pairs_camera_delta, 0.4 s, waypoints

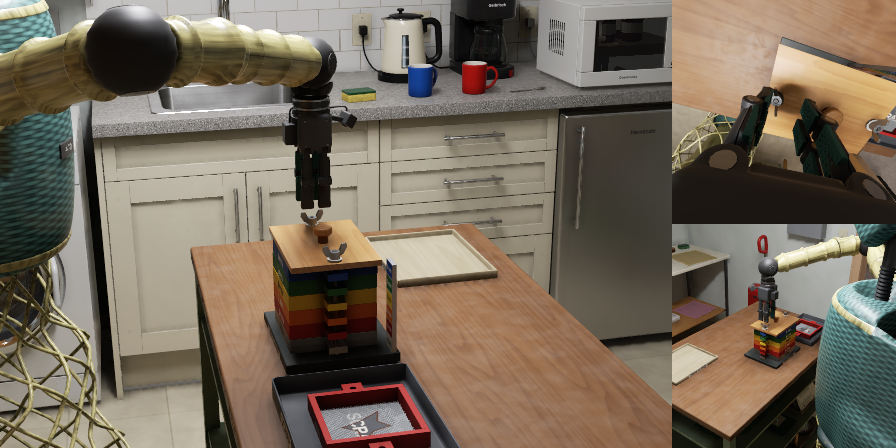R -40 -53 1802, 1 95 32, 22 31 -93, 38. Base. Camera 771, -2 -95 -32

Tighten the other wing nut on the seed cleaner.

position x=-3 y=+4 z=+15 rotation rx=-0.3 ry=-14.5 rz=-4.8
